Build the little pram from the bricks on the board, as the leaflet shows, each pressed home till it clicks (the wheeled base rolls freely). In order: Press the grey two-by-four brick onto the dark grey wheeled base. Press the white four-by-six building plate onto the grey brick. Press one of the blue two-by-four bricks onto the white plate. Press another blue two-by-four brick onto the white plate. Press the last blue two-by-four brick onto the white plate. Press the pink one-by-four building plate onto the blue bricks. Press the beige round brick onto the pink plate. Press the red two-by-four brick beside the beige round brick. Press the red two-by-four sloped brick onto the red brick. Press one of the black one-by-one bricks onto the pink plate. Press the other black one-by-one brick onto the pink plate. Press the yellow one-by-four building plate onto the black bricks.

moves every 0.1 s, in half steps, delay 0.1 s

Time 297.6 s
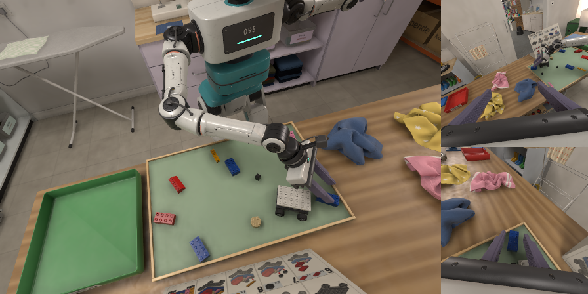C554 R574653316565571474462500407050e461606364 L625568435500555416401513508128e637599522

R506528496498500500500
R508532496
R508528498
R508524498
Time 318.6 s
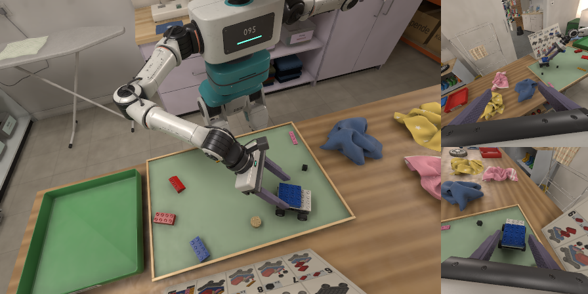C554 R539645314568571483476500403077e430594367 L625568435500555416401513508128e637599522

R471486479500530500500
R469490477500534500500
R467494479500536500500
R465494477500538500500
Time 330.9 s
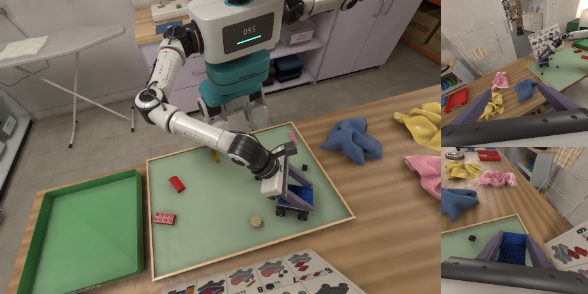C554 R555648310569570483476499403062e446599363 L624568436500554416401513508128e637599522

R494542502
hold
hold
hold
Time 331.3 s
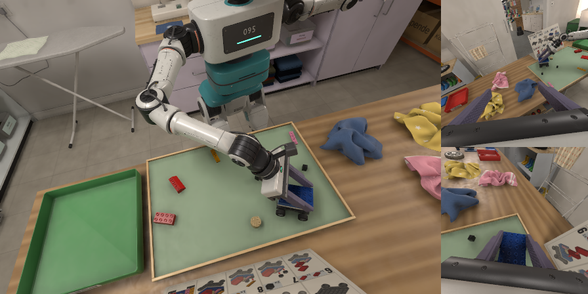C554 R555648310569570483476499403062e447599363 L624568436500554416401513508128e637599522

hold
hold
hold
R494532502
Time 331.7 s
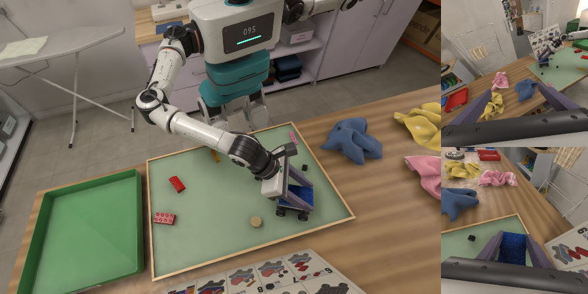C554 R555648310569570483476499403062e446599363 L624568436500554416401513508128e637599522

R494522502502500506500
R496514502502500504500
R498506500502500502515
R498502500
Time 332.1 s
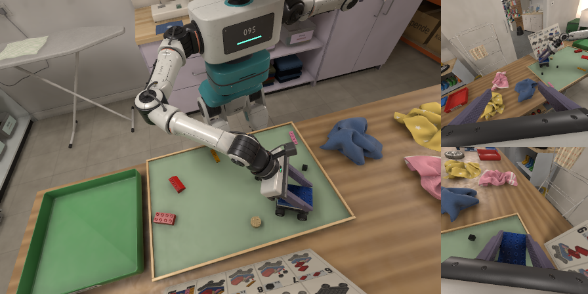C554 R555648310569570483476499403062e446599363 L624568435500555416401513508128e637599522

R500500500
R500500500
hold
hold
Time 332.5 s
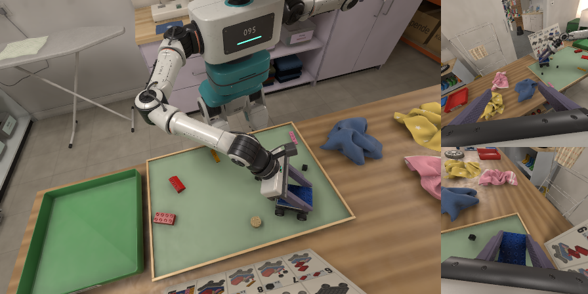C554 R555648310568571483476500403068e446598363 L625568435500555416401513508128e637599522

hold
hold
R498480502500500500504
R494462508500498500500
R495460532500494498500
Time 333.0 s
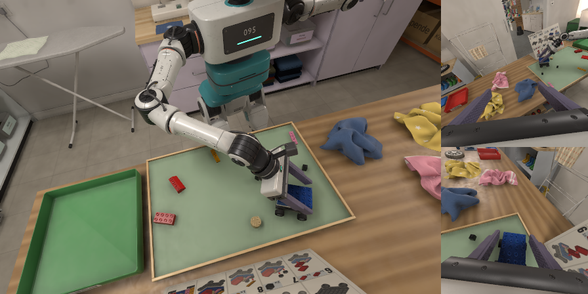C554 R555646310568571484476500403081e446598363 L625568435500555416401513508128e637599522

R498470560500492500500e468476505
R501484584500488500500
R505494602500484500500
R507504610500482500500
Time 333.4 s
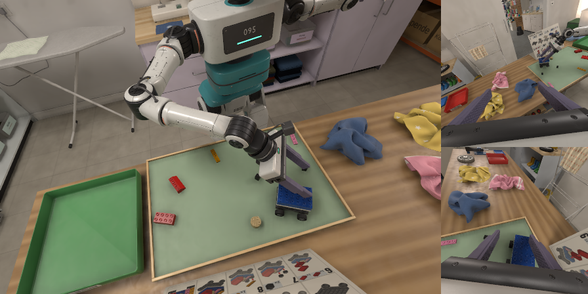C554 R554639322570571487482500402081e440593364 L625568435500555416401513508128e637599522

R507508610500482500500
R507516610502484500500
R509520608502484500500
R509524606500484502500
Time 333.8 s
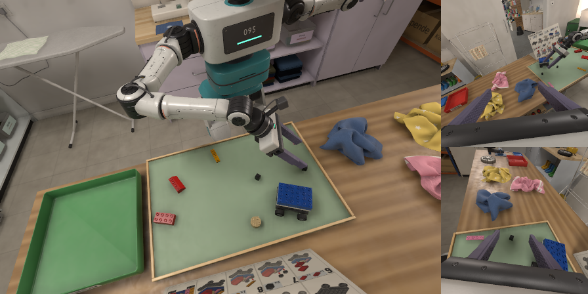C554 R556641347571571496495500400081e434593365 L625568435500555416401513508128e637599522

R511530606500484502500e506502498
R513536602502484500500e514504496
R515540590502484500500e518514495
R514542566500488500500
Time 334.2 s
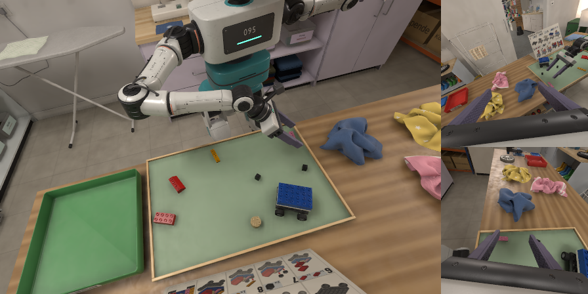C554 R558648370570571504506500400081e436594365 L624568435500555416401513508128e637599522

R511536540500494500500
R507526518
hold
hold
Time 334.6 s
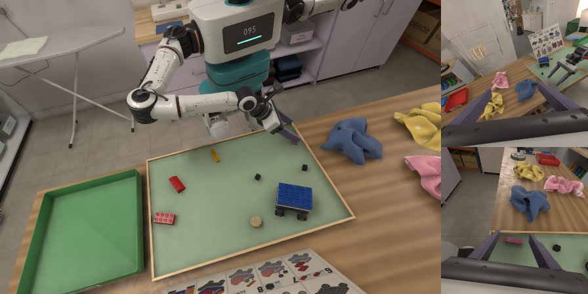C554 R561655380570571508512500401081e439598364 L625568435500555416401513508128e637599522

hold
hold
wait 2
R504520500
R510538502502500498500
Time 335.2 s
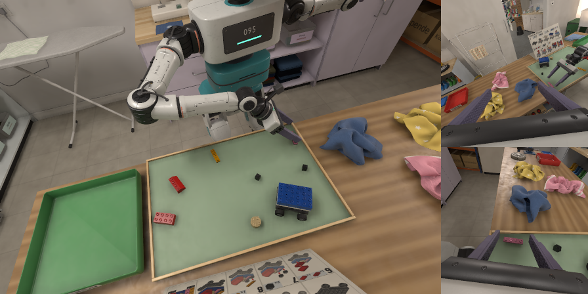C554 R561656380570571508512500401081e439598364 L625568435500555416401513508128e637599522

R512542502
R512534502500500500460
R508520500498500500460
R502508500500500500460
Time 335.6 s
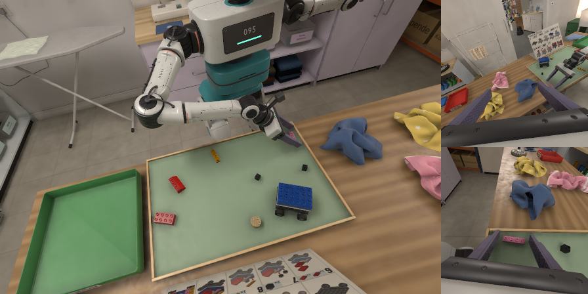C554 R563664380570571509512500401079e442603364 L625568435500555416401513508128e637599522

R500502500500500500460
R500502500500500500490
R500502500500500500490
R500502500500500500490
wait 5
R500476500
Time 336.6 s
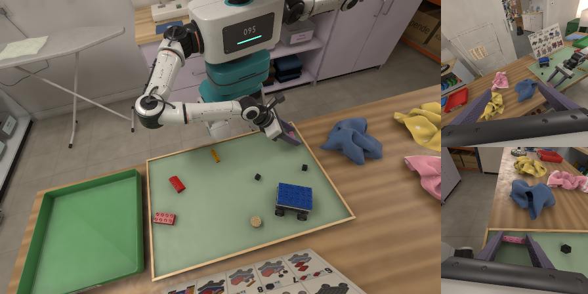C554 R563664380570571509512500401063e442604364 L624568435500555416401513508128e637599522

R498450494
R497430470500504500500e488454496
R492426444500508500500e486454500
R490434422500512500500
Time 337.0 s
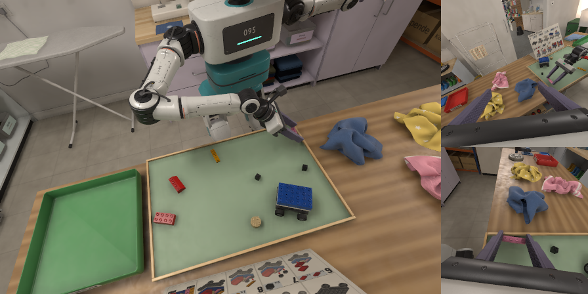C554 R563653376570571507510500400063e441598364 L625568435500555416401513508128e637599522

R487448408500514500500
R487462400500514500500
R487468396500516500500
R485474392498516500500
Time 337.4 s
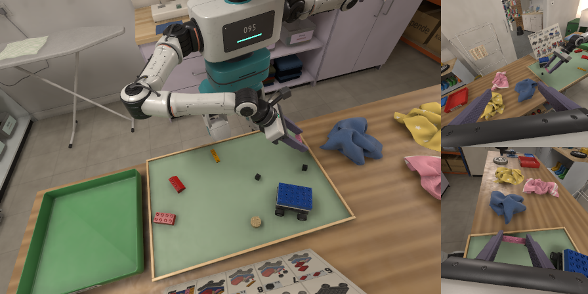C554 R560642355571571500500501400063e438593365 L625568435500555416401513508128e636599522

R483480390498516500500
R485488392500516500500
R485494392500518500500
R485500394498518500500
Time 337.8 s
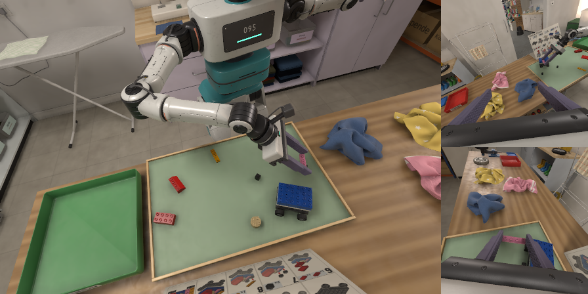C554 R556638331570571492488501401063e438593364 L625568435500555416401513508128e636599522

R485506400498516500500
R490514424498512500500
R493520452500508500500
R497512478
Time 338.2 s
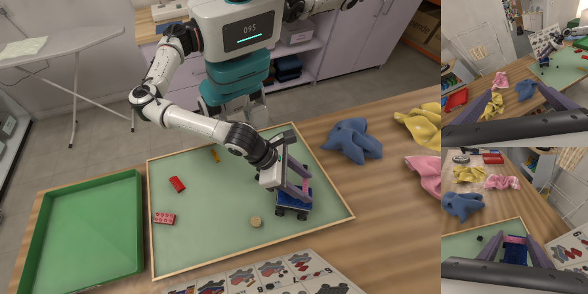C554 R553640313569571485478501402063e443594363 L625568435500555416401513508128e636599522

R500504494
R500500500498500500500
hold
hold
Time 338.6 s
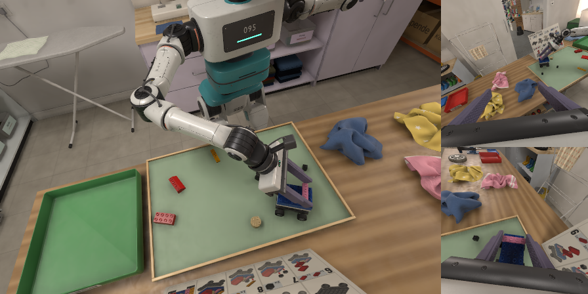C554 R553641311569571484477500403063e444595363 L625568435500555416401513508128e636599522

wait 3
R500508500
R500514500
R500512500
R498506500
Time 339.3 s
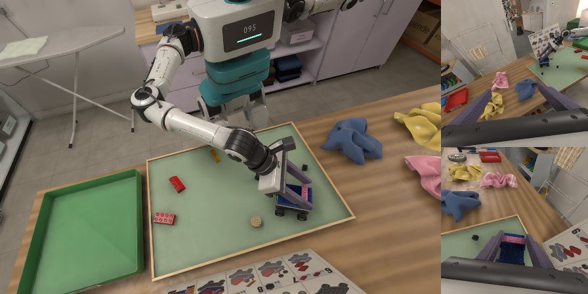C554 R553643311569571484477500403063e444596363 L625568435500555416401513508128e636599522

R500504500
R500506500
R500506500
R500504500
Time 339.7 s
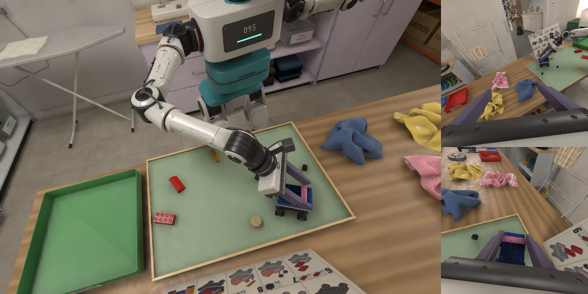C554 R553644311569571484477500403063e444597363 L625568435500555416401513508128e636599522

hold
R500504500
hold
hold
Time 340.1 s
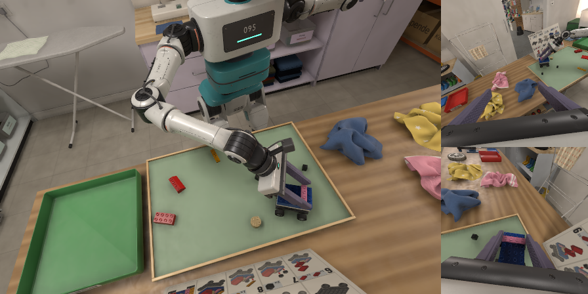C554 R553644311569570484477500403063e444597364 L624568435500555416401513508128e636599522

R500510500
R498514500502500502500
R498518500502500504500
R498522500
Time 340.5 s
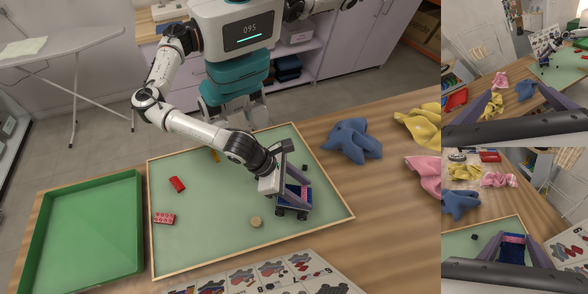C554 R553644311569570484477500403063e444597364 L624568436500555416401513508128e636599522

R498524500
R498522500502500504500
hold
hold
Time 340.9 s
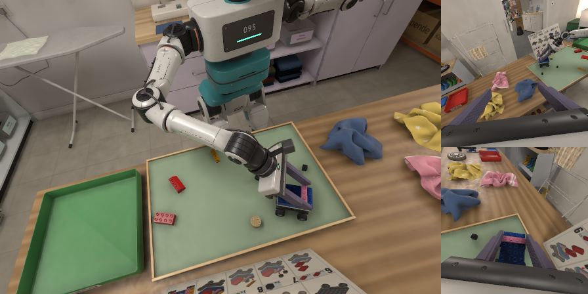C554 R553645311569570484477500403063e445597363 L624568436500554416401513508128e636599522

hold
R496516502
R496508500502500502515
R498504500
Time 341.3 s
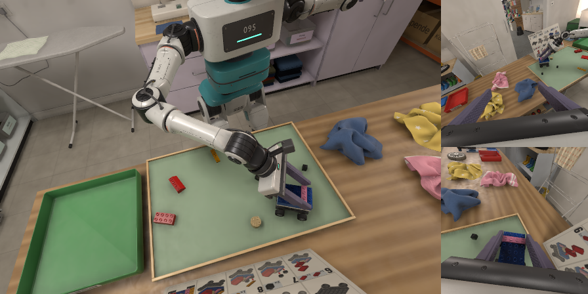C554 R553645311569571484477500403063e444597364 L624568435500555416401513508128e636599522

R500500500
hold
R500496500500500500500
hold
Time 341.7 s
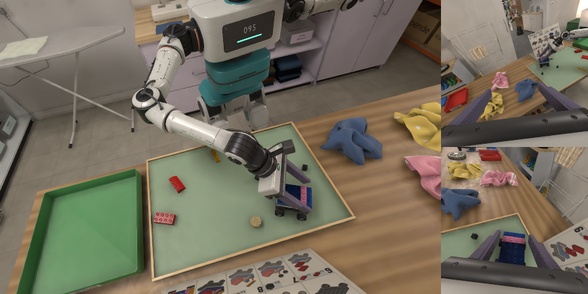C554 R553645311569571484477500403078e444597363 L625568435500555416401513508128e636599522

hold
hold
R498482502500500500472
R492466500
R472470495
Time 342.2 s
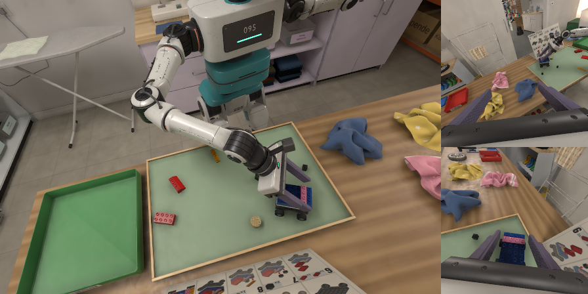C554 R553642311569571484477500403078e444596363 L625568435500555416401513508128e636599522

R452484487500498500500
R429498480500494500500
R413510475500492500500
R407522471500492500500
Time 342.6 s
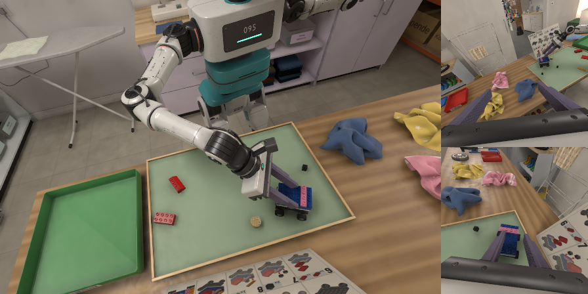C554 R540640308569571486480500402050e437595365 L625568435500555416401513508128e636599522

R409528471500494500500
R415538473502494500500
R423544474500494500500
R449546482500496500500
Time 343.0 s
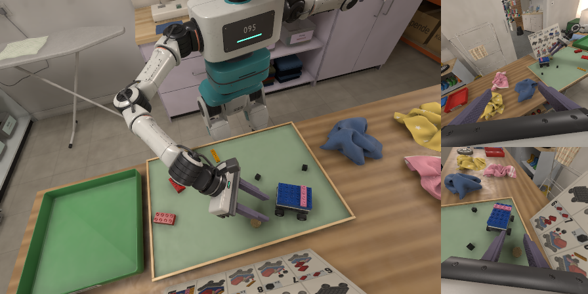C554 R520647301570571490485500401050e429600368 L624568435500555416401513508128e636599522

R476540489
R492524494
hold
hold
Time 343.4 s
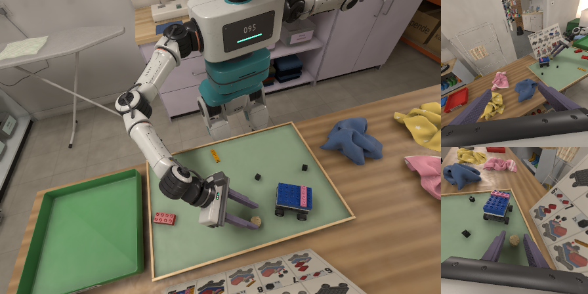C554 R515654299570571491486501401050e428603369 L625568435500555416401513508128e636599522

hold
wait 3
R504514498500498500500
R508528496
R510532496500498500500
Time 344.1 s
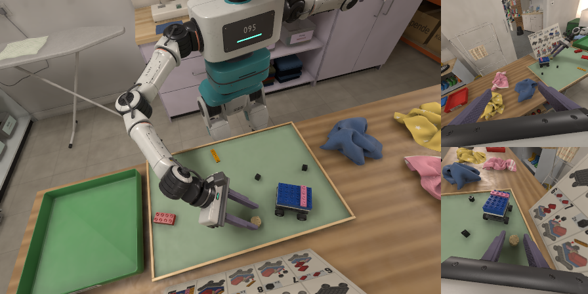C554 R515655299570571491486500401050e428604369 L624568435500555416401513508128e636599522

R508528496
R508524498
R508522500498500500460
R504516500498500500460
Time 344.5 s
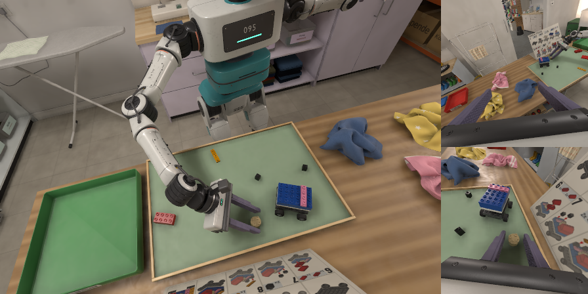C554 R517661298570571491487500401050e432606368 L624568435500555416401513508128e636599522

R502508500500500500460
hold
R500500500500500500465
hold
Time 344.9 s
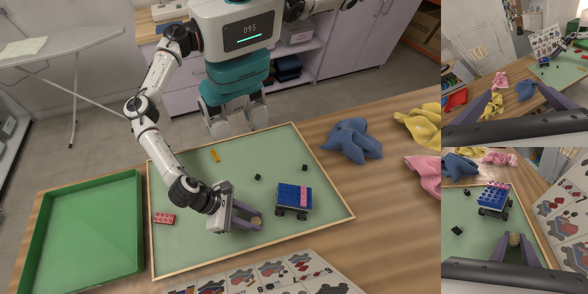C554 R518663298570571491487500401030e432608368 L625568435500555416401513508128e636599522

hold
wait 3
R500476500
R504450502500502500500
R516430508500508502500
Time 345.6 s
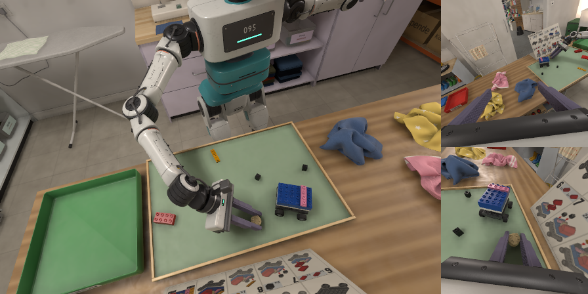C554 R518660298570571491487500401030e432607368 L625568435500555416401513508128e636599522

R532420515500516500500
R551422524500524500500
R563434530500530500500
R569446532502532500500
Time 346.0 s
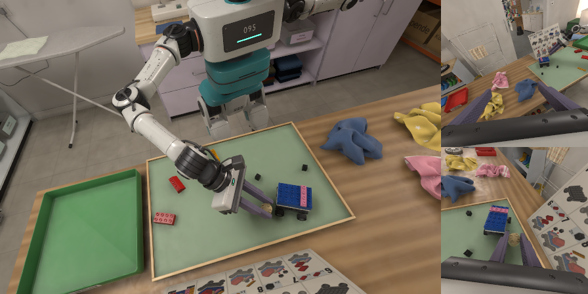C554 R527643302567571481473499404030e428599368 L624568435500555416401513508128e636599522

R569460534502534498500
R567476532500534498500
R561492528500530498500
R543508521502522500500
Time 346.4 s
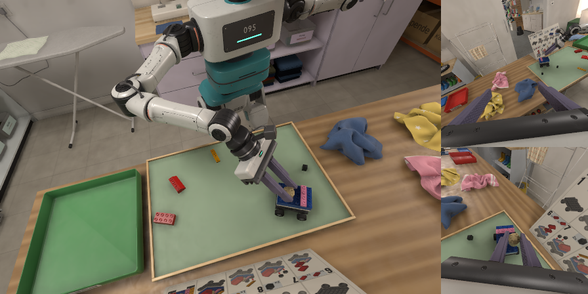C554 R542636309561571464450499413030e432592366 L625568435500555416401513508128e636599522

R524520511502514500500
R510516504
R502508502500502498500
hold
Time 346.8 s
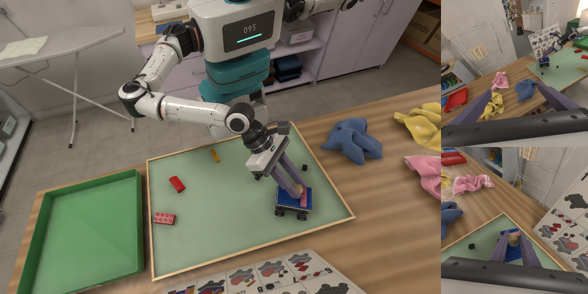C554 R546639311558571460443500418030e437591365 L625568435500555416401513508128e636599522

hold
R500500500
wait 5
R500514500500500502500
R500526500
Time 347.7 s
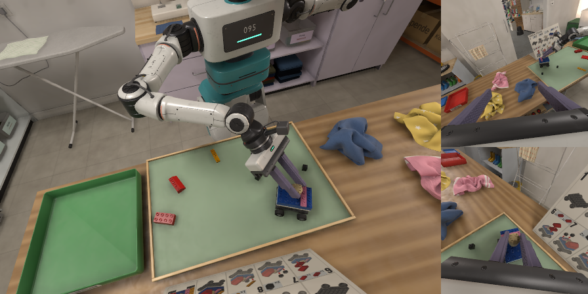C554 R546639311558571459443500418030e437592365 L625568435500555416401513508128e636599522

R502522500
R500510500
R500502500
R502502498
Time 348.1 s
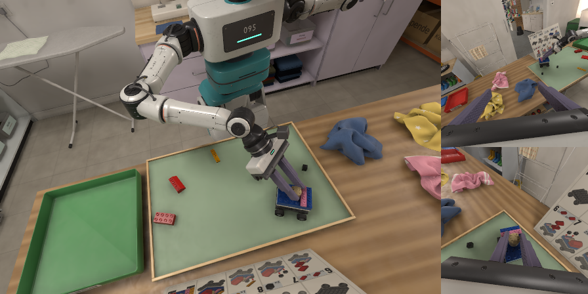C554 R546643312557571459443500418030e437593365 L625568435500555416401513508128e636599522

hold
R500504500
R500504500
R500504500
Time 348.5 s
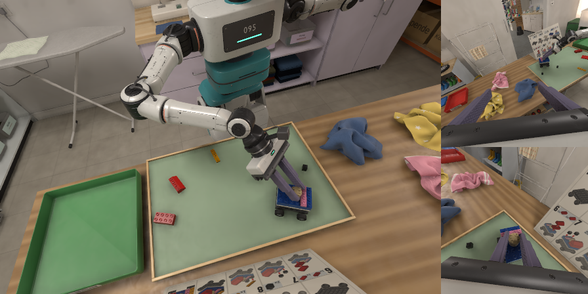C554 R547643311558571459443500418030e437594365 L625568435500555416401513508128e636599522

hold
hold
hold
R498510500
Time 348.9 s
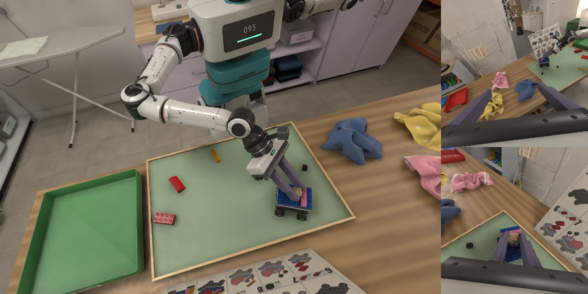C554 R547643311558571459443500418030e437594365 L624568435500555416401513508128e636599522

R498516500502500502500
R498520500
R498524500
R496526502
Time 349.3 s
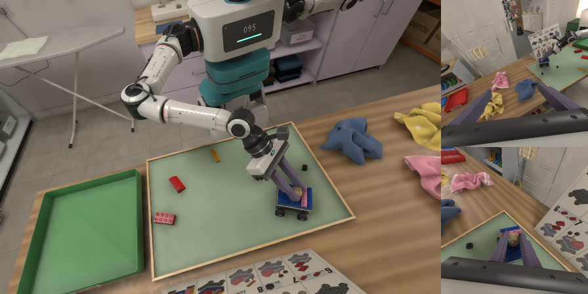C554 R547644311558570459443500418030e437594365 L624568436500555416401513508128e636599522

R496524502504500504500
hold
hold
hold
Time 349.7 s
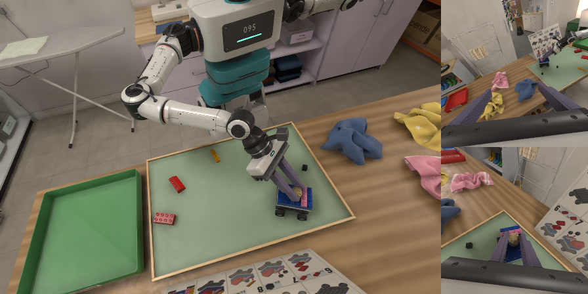C554 R547644311558570459443500418030e437594365 L624568436500555416401513508128e636599522

R498516502
R498510500502500504516
R498506500502500502500
R498502500
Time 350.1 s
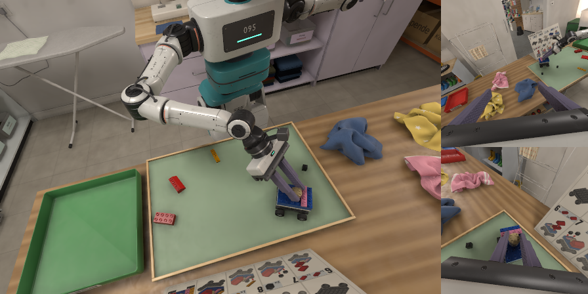C554 R547644311558571459443500418030e438594365 L625568435500555416401513508128e636599522

hold
R500498500500500500500
hold
hold
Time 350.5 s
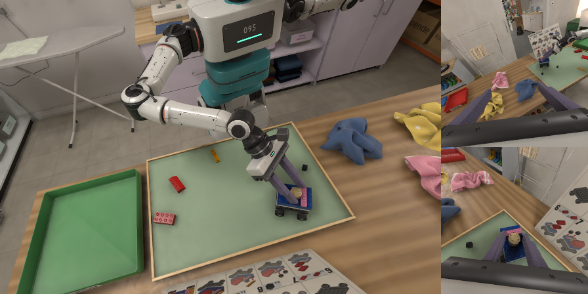C554 R547644311558571460443500418046e437594365 L625568435500555416401513508128e636599522

hold
R496480502500502500536
R490462502
R466458501500508500500
R440466500500518500500
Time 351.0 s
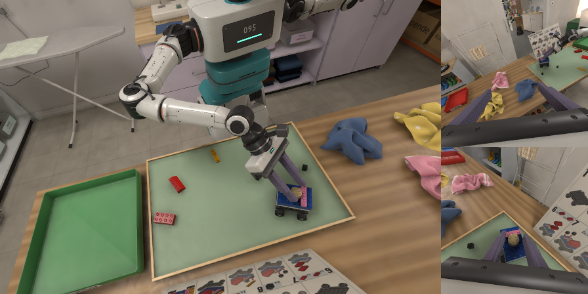C554 R546640312557571459442500419056e436593365 L625568435500555416401513508128e636599522

R416476497500526500500
R402486493500530500500
R394494491500532500500
R392500493502532502500
